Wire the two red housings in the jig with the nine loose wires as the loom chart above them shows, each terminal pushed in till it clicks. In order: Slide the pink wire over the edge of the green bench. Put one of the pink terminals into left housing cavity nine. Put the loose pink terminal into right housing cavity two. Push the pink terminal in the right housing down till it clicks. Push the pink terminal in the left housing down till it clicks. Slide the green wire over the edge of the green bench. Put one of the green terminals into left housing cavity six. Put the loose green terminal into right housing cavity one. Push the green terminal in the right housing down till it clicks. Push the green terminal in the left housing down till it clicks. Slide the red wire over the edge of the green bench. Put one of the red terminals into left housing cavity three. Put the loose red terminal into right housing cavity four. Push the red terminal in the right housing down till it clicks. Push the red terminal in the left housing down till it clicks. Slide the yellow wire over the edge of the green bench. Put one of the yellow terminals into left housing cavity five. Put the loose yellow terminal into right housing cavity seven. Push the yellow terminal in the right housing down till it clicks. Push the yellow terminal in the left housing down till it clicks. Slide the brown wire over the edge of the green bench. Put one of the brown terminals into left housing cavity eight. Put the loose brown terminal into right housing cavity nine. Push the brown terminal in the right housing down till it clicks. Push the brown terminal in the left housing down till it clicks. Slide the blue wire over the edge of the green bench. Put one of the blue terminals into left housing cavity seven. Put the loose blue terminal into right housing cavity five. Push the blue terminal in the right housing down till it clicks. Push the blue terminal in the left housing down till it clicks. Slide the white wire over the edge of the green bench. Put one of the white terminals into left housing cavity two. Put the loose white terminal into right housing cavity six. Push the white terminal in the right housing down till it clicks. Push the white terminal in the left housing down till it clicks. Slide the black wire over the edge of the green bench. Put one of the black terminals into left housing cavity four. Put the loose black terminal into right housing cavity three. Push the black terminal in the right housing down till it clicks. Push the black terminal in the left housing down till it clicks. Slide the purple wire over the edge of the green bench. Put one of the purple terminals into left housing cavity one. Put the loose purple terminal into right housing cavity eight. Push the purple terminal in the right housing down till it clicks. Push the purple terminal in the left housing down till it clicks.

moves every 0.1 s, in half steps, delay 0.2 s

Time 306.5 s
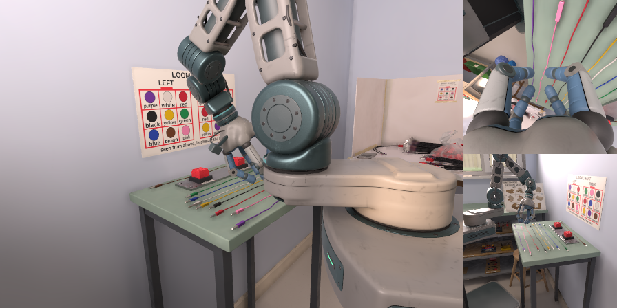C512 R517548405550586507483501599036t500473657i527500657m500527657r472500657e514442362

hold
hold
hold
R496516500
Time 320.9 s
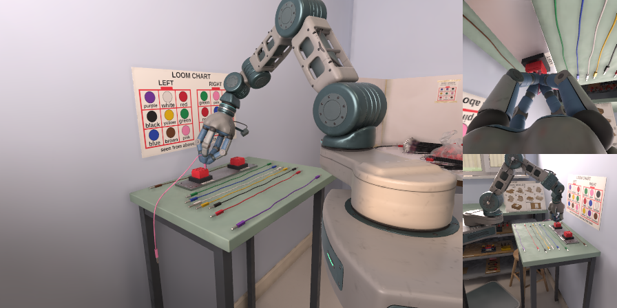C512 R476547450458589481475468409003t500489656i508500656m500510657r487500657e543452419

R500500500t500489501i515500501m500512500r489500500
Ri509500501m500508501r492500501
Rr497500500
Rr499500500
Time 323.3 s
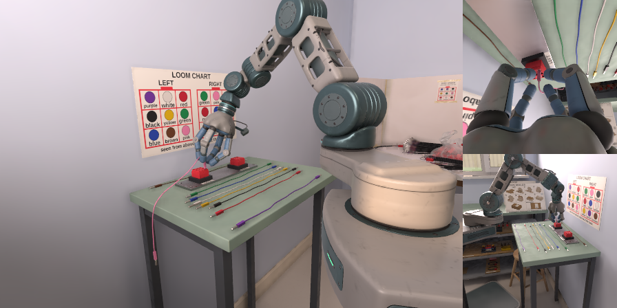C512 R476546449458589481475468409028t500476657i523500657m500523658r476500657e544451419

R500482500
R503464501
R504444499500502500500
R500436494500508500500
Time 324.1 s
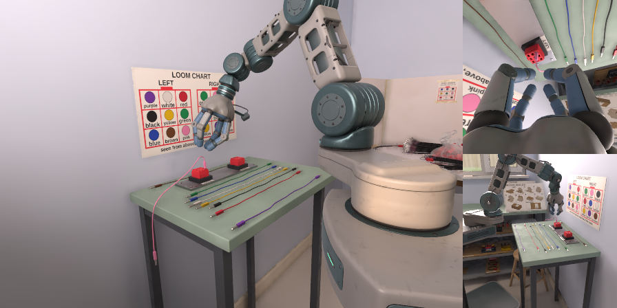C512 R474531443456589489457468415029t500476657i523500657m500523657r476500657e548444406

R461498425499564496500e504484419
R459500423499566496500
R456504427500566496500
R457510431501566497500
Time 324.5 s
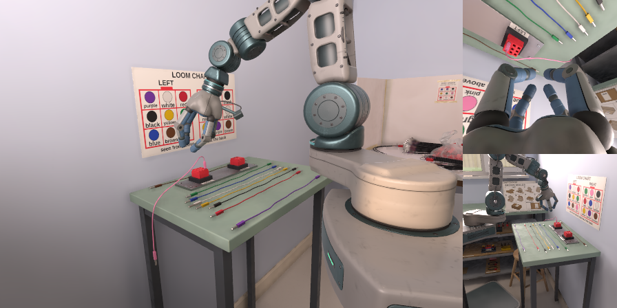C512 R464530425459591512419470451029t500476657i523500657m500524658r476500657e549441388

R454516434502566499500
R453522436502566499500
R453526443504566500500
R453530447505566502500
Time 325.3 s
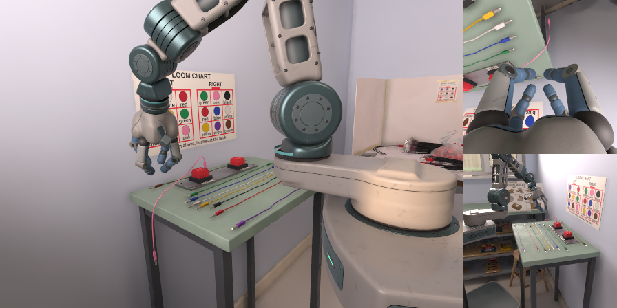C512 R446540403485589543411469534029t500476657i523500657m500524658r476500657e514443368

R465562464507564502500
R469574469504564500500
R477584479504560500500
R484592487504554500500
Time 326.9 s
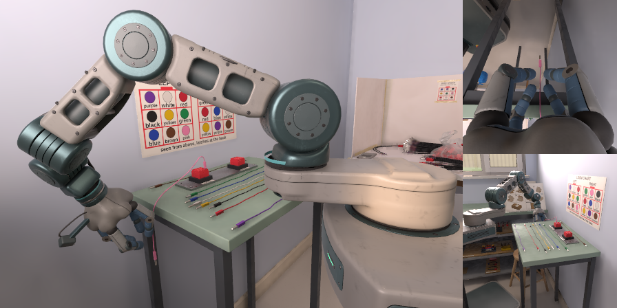C512 R437584393533584543480462590029t500476657i523500657m500524658r476500657e465481354

R507552512504498499500
R509544514
R513530519
R516518520500500500500t500505500i495500500m500495500r505500500
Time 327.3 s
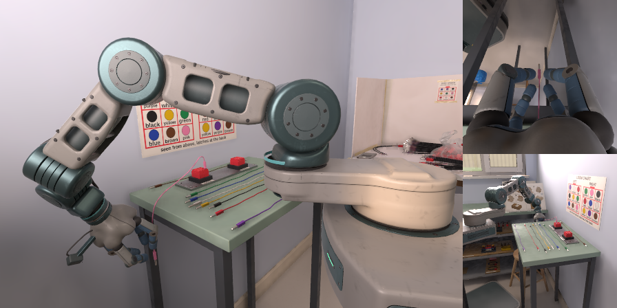C512 R438594395534583545478461589029t500476657i523500657m500524658r476500657e462490355

R514508516
R510504511t500505500i495500500m500495500r505500500
Rt500505500i495500500m500495500r505500500
Rt500505500i495500500m500495500r505500500
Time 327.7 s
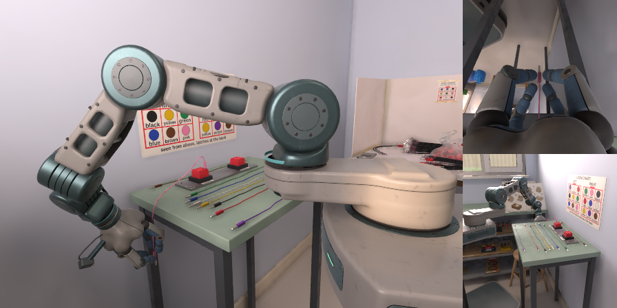C512 R441596399534583545479460589020t500481657i519500658m500519658r481500658e462490358

R500500500t500505500i495500500m500495500r505500500
Rt500505500i495500500m500495500r505500500
Rt500505500i495500500m500495500r505500500
Rt500505500i495500500m500495500r505500500
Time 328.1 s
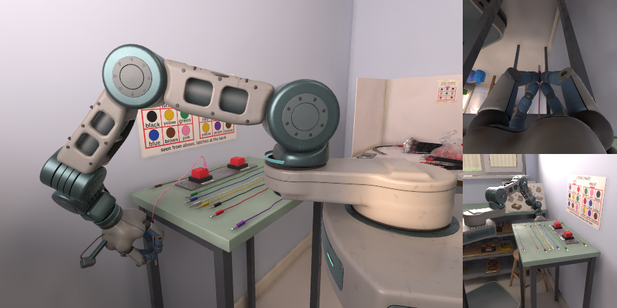C512 R441596399534583545478461589008t500487658i514500658m500514658r486500658e462490358

Rt500506500i494500500m500494500r506500500
Rt500501499i493500499m500493499r507500499
R499496498i492500499m500497499r508500499
R493484492i491500498m500497498r510500498
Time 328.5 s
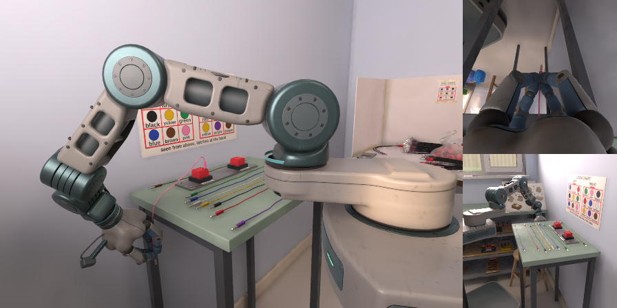C512 R441596399534583545478461589004t500489659i511500659m500512660r488500660e462490358

R488466485500498500500t500504498i493500496m500493496r507500496
R487440481500494500500t500509496i488500492m500486493r513500492
R494416483498488501500
R502396489498482501500
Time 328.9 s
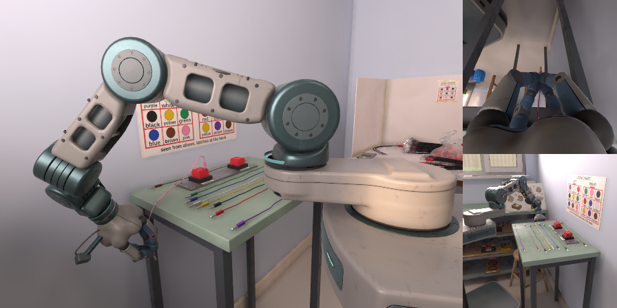C512 R439589396532583545477461589004t500489658i510500659m500511659r489500660e464485356

R508384493498476501500i489500494e557410498
R511382494498474501500
R517382500498474501500
R530386506497468499500
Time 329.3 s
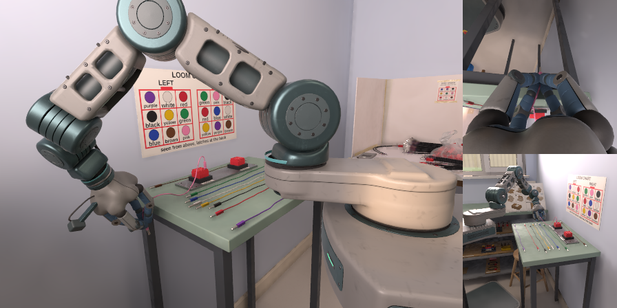C512 R440565394523584549463462584002t500489658i509500659m500510659r489500659e475465355

R546392515497462499500
R569404530497454499500
R585418541497448497500
R593432549497444497500
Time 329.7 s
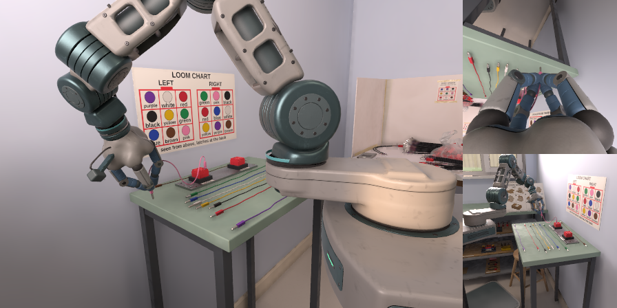C512 R452540398505586551436463568002t500489658i509500659m500510659r489500659e499447359

R595440550497444497500
R595444550497444497500
R595444550497446497500e683518558
R593444551497444497500
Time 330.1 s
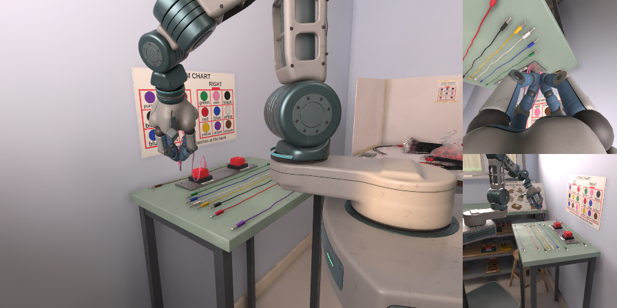C512 R469528408487587548415465540002t500489658i509500659m500510659r489500659e538441370

R593446555497444497500
R590448558497444497500
R586450564496444495500
R579456575496446495500
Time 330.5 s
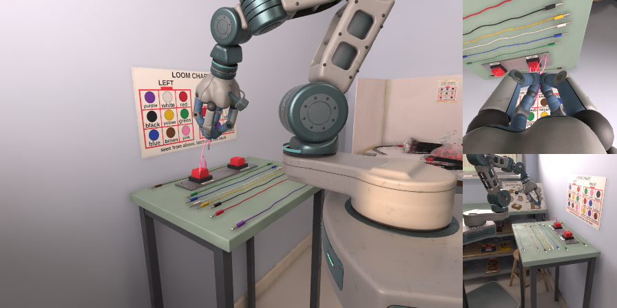C512 R489517419470588538406467502002t500489658i509500659m500510659r489500659e575450377

R572464586494446496500
R560474599494448496500
R549486610496450495500
R533502618496456495500
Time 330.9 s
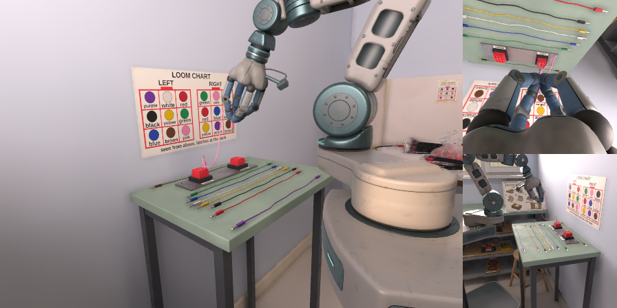C512 R505509439462590519412471462002t500489658i509500659m500510659r489500659e580444373

R519512621496462495500
R508520621498466494500
R499524620500468494500
R492528618500470494500
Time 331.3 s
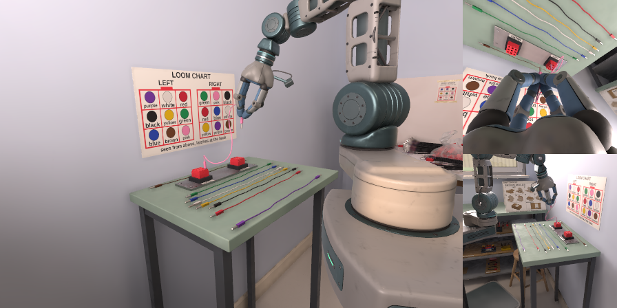C512 R509511461462592507424473441002t500489658i509500659m500510659r489500659e570442398

R487532609500472496500
R477536581500480496500
R466536551501490497500
R464528524
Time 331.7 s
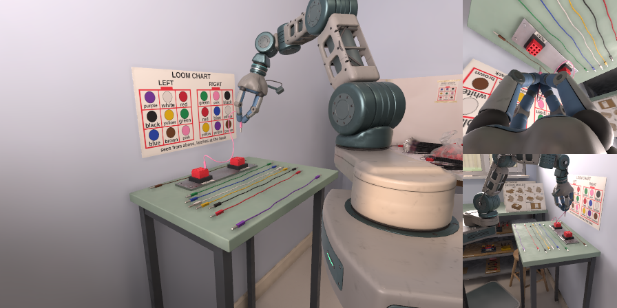C512 R507518483466594498436475427002t500489658i509500659m500510659r489500659e560453425

R472518510
R486508503
hold
R499498498500500500500
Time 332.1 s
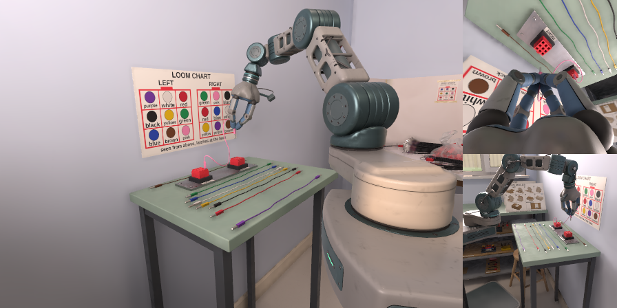C512 R502523487466594498437476426002t500489658i509500659m500510659r489500659e556456429

R500498500
hold
hold
hold
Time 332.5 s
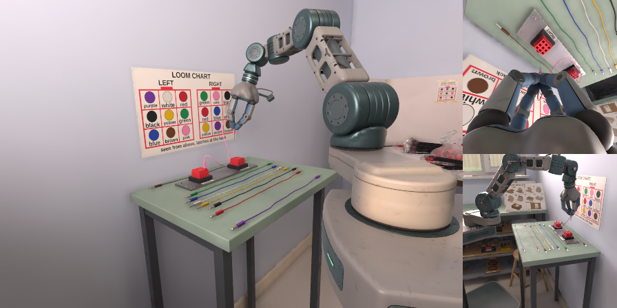C512 R502523487466594498437476426002t500489658i509500659m500510659r489500659e556456429

hold
hold
hold
hold
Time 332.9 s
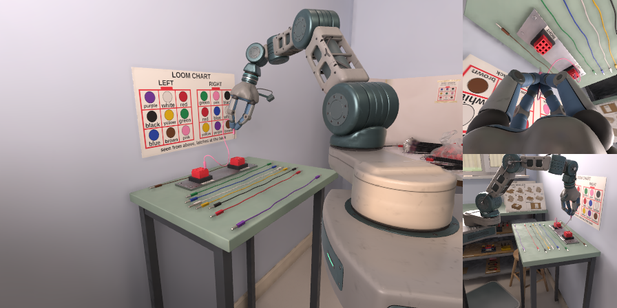C512 R502523487466594498437476426002t500489658i509500659m500510659r489500659e556456429

hold
hold
hold
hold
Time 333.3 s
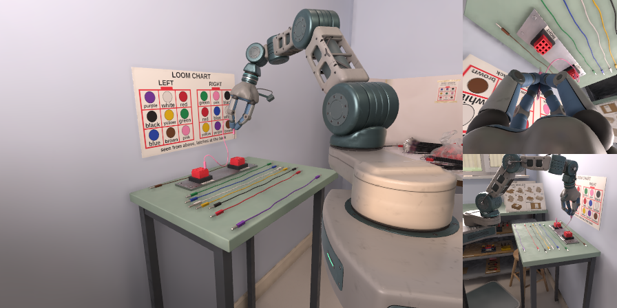C512 R502523487466594498437476426002t500489658i509500659m500510659r489500659e556456429

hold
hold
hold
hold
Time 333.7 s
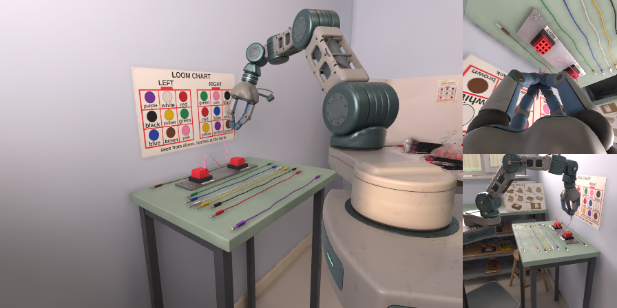C512 R502523487466594498437476426002t500489658i509500659m500510659r489500659e556456429

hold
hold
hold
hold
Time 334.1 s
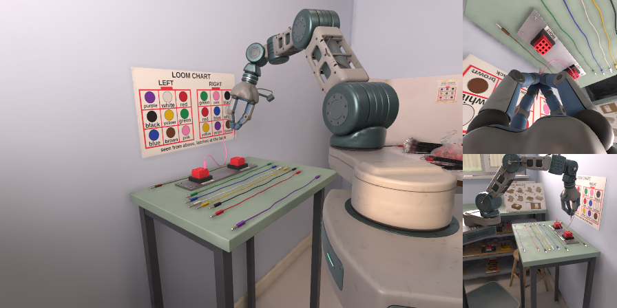C512 R502523487466594498437476426002t500489658i509500659m500510659r489500659e556456429

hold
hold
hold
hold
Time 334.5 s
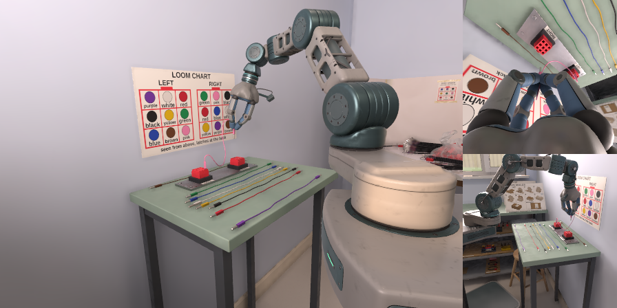C512 R502523487466594498437476426002t500489658i509500659m500510659r489500659e556456429

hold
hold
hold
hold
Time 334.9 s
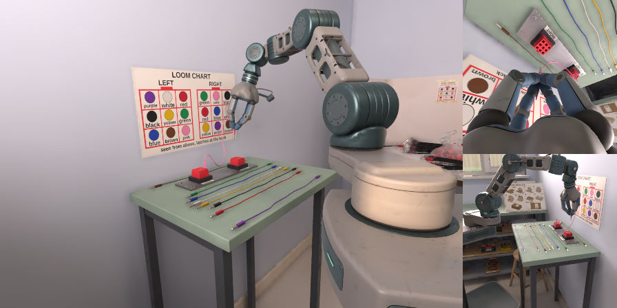C512 R502523487466594498437476426002t500489658i509500659m500510659r489500659e556456429

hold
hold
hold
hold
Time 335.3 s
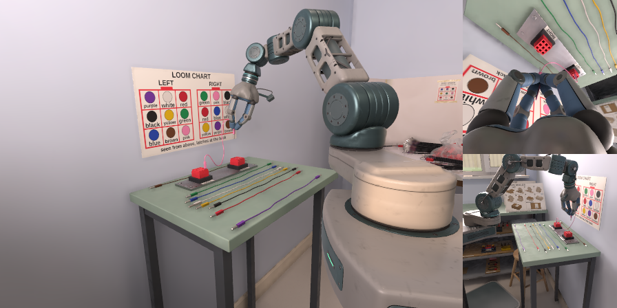C512 R502523487466594498437476426002t500489658i509500659m500510659r489500659e556456429

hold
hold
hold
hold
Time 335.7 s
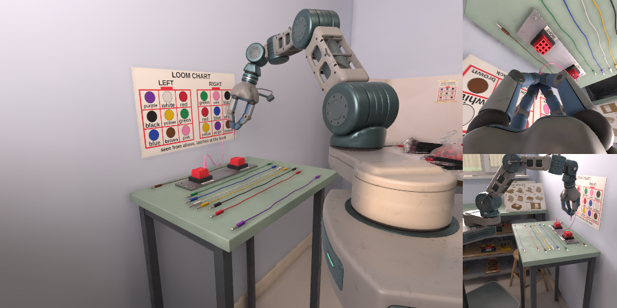C512 R502523487466594498437476426002t500489658i509500659m500510659r489500659e556456429

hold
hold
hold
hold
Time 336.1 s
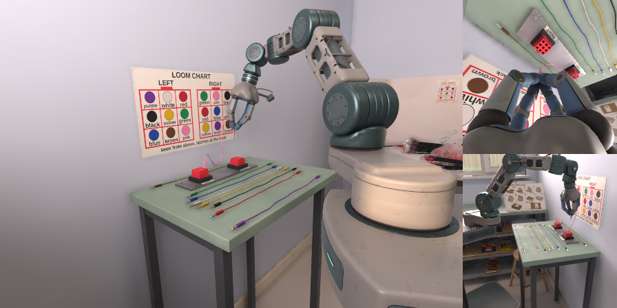C512 R502523487466594498437476426002t500489658i509500659m500510659r489500659e556456429

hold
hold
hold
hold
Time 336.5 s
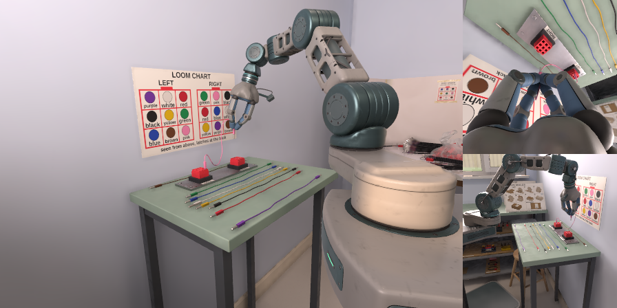C512 R502523487466594498437476426002t500489658i509500659m500510659r489500659e556456429

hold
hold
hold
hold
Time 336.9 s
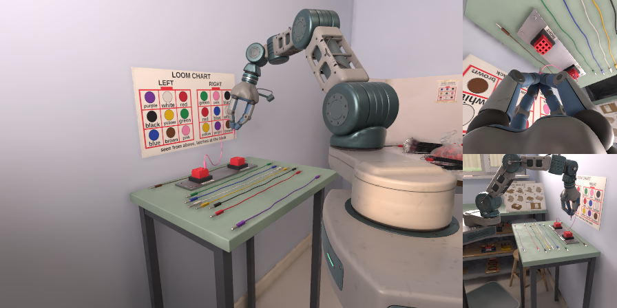C512 R502523487466594498437476426002t500489658i509500659m500510659r489500659e556456429

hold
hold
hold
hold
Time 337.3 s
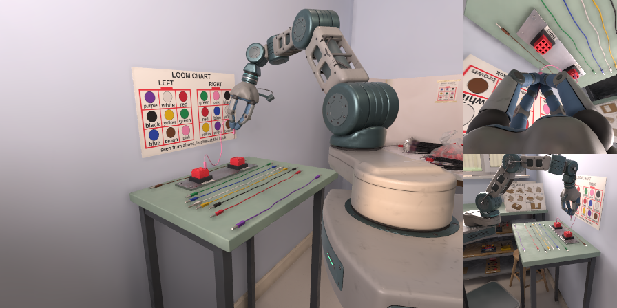C512 R502523487466594498437476426002t500489658i509500659m500510659r489500659e556456429

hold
R499526498
R499552498499500498500
R502558499
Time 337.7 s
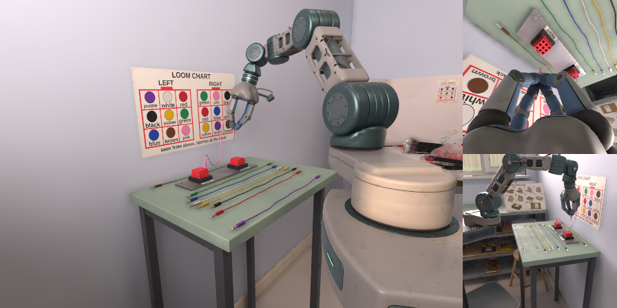C512 R501525486466594498437476426002t500489658i509500659m500510659r489500659e556456429

R500552500502500499500
R502544499
R500536500e505508502
R500528500
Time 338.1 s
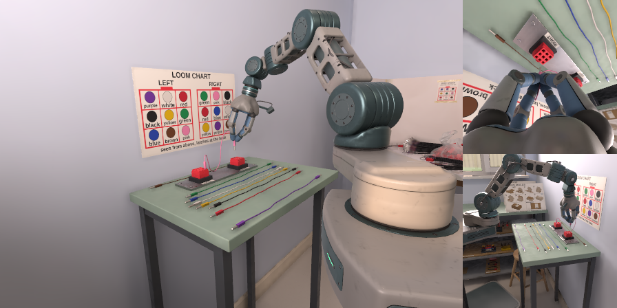C512 R502536486467594498437476426002t500489658i509500659m500510659r489500659e556457429

R500520500
R499516498
R500514500
R500508500
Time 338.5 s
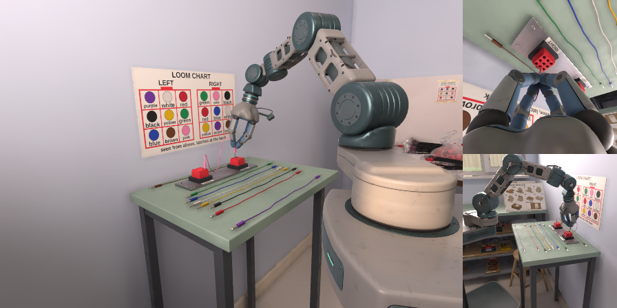C512 R501542486467594498437477426002t500489658i509500659m500510659r489500659e556458430

R500504500
hold
hold
R500498500
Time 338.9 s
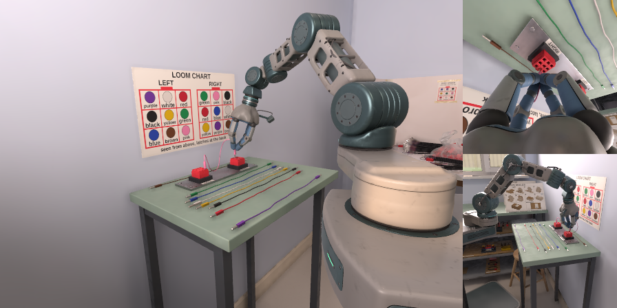C512 R502543486467594498437477426002t500489658i509500659m500510659r489500659e556459430

hold
hold
hold
hold
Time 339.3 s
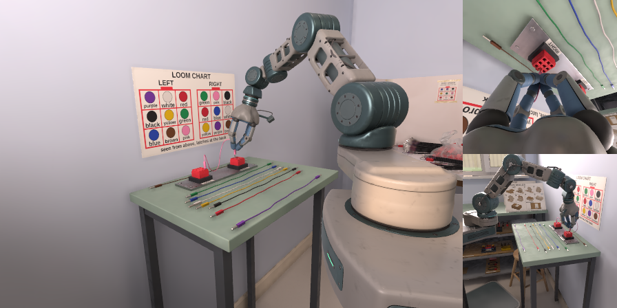C512 R502543486467594498437477426002t500489658i509500659m500510659r489500659e556459430

hold
hold
hold
hold
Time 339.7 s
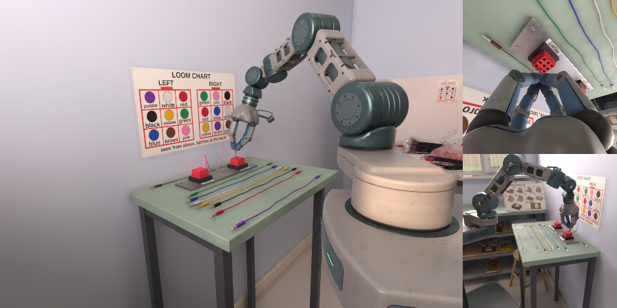C512 R502543486467594498437477426002t500489658i509500659m500510659r489500659e556459430

R500504500
R500510500
R499512498
R499512498t500507497
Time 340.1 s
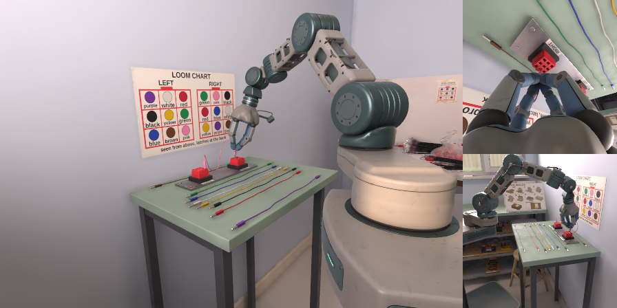C512 R502544487467594498437477426002t500489658i509500659m500510659r489500659e556459430

Rt500502498i495500496m500494496r506500495
Rt500494499i506500498m500505498r495500497
R500496500t500488500i513500499m500512499r488500498
R500494500t500489500i513500500m500513499r487500499
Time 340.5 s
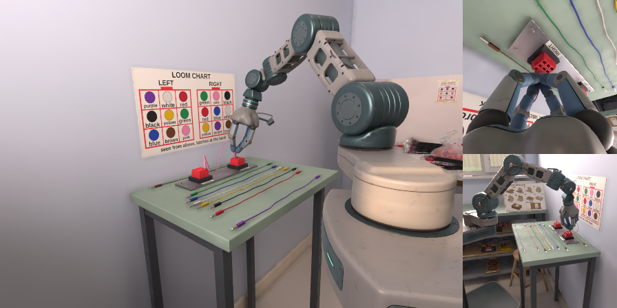C512 R502545486467594498437477426007t500486657i512500657m500512658r487500658e556459430

Rr491500500
R500498500
R500498500i502500500m500501500
hold
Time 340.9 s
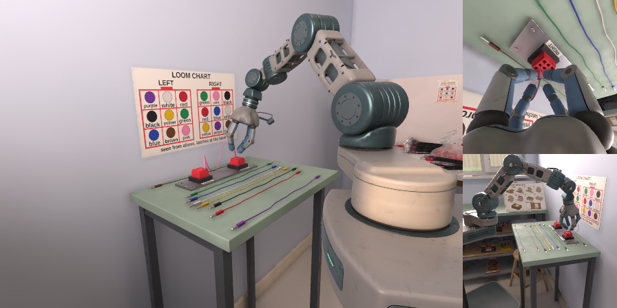C512 R502545486467594498437477426028t500477657i523500658m500523657r477500657e556459430

hold
hold
hold
hold
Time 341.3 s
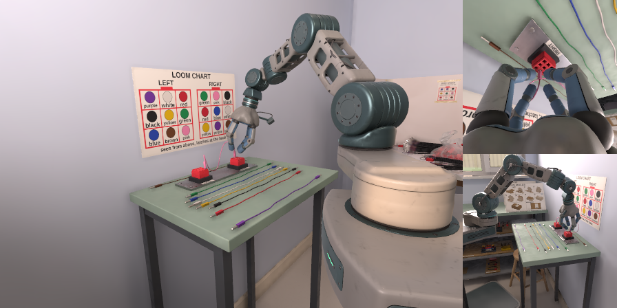C512 R502544486467594498437477426028t500477657i523500658m500523657r476500657e556459430

hold
hold
hold
hold
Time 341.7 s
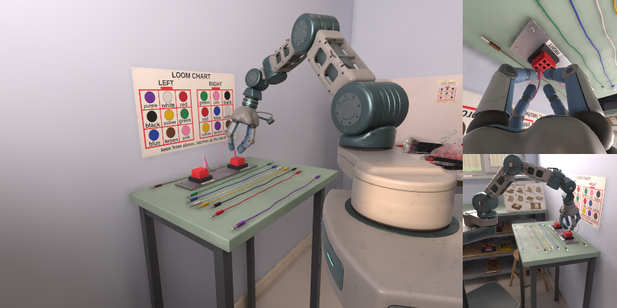C512 R502544486467594498437477426028t500477657i523500658m500523657r476500657e556459430

hold
hold
hold
hold
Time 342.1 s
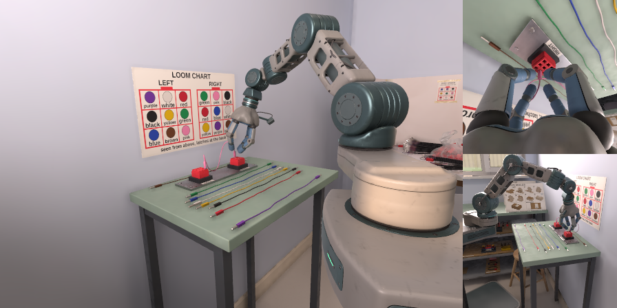C512 R502544486467594498437477426028t500477657i523500658m500523657r476500657e556459430

R500492500t500492500i508500500m500508500r492500500
R500484500498504501500
R496480501496520501500
R492482501492540501500
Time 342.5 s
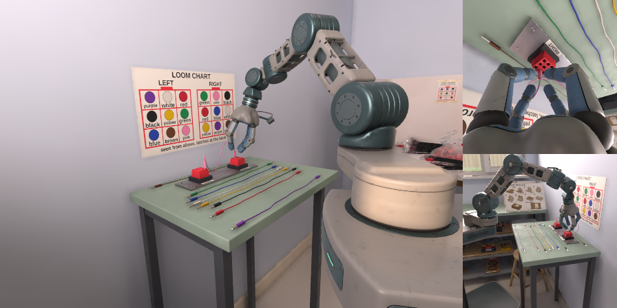C512 R502543486467594498436476427038t500471657i528500658m500528657r471500657e556459430

R490490502487554500500t500499500
R489496504487560500500
R488498502487564500500
R490498502488566502500
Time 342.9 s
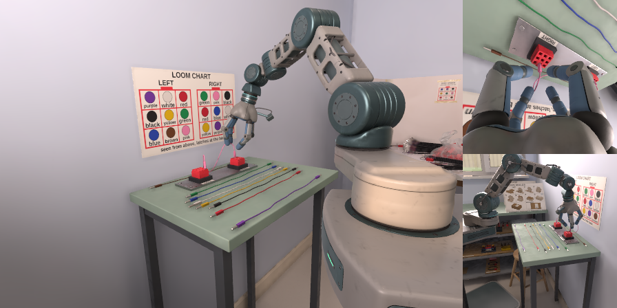C512 R499540487466594504412471462044t500469657i531500658m500531657r469500657e555456427

R488498502488564502500
R489498504485564501500
R488500502485564501500
R488498502487562500500
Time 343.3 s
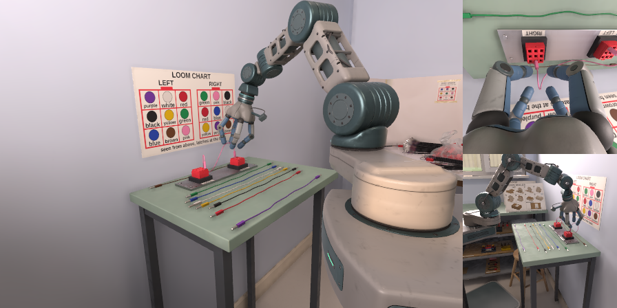C512 R497540488468594510405468504044t500469657i531500658m500531657r469500657e551453424

R490498502490550502500
R492500503494534500500
R492502503496518500500
R491504503
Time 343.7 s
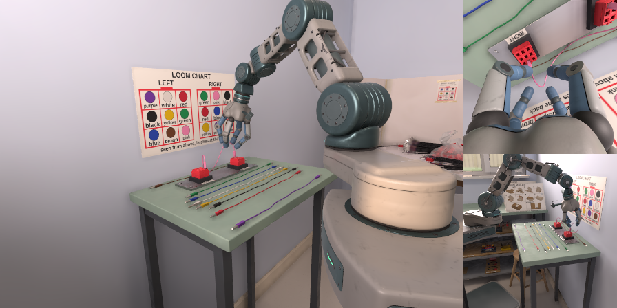C512 R495540489472595514415469543044t500469657i531500658m500531657r469500657e548452422

R492506503
R496508501
R498510501
R498514501
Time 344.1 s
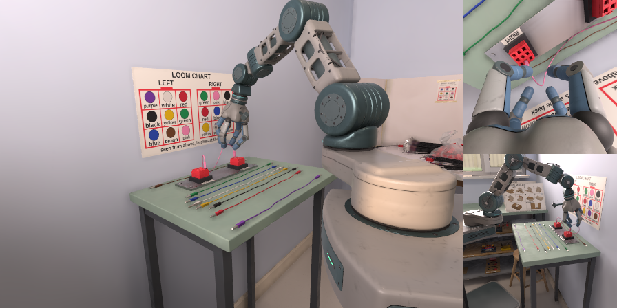C512 R494541489473595514415469544044t500469657i531500658m500531657r469500657e546453423

R502520499
R503526497
R502534495t500496502e507508506
R499538496t500493503
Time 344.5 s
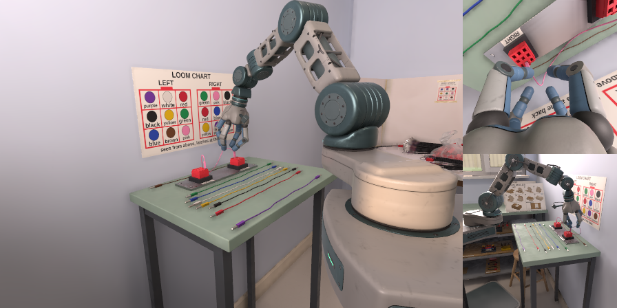C512 R495543489473595514415470544039t500474655i531500658m500531657r469500657e546454423

R496538495t500490505
R492534496t500485507
R494532502t500482509
R498532507t500479509
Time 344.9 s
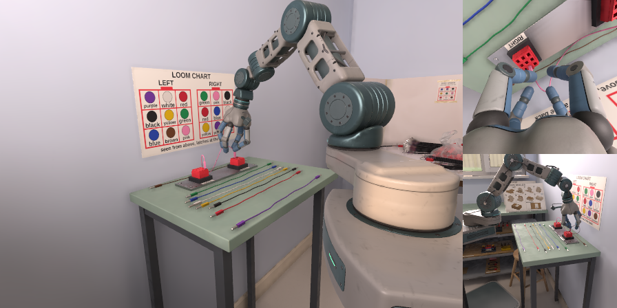C512 R496545488473595514415470544032t500480652i531500658m500531657r469500657e547454423

Rt500476510
R498532507t500474510
R498532505501500502500t500471510
R498534505t500470510
